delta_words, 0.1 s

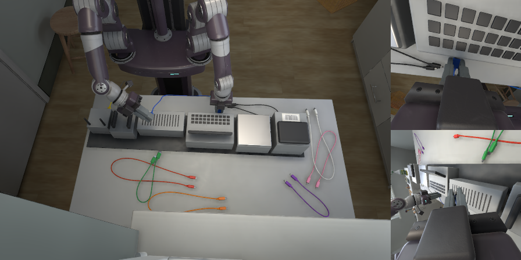R -210 968 491, 70 66 -27, -71 67 -20, 8. L 90 1092 594, -1 100 0, -100 -1 6, 15. Base. Camera 1139, -2 91 41, 100 2 0

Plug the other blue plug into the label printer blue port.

R down 1 away 2 close 8 L right 0 close 8 B500500500
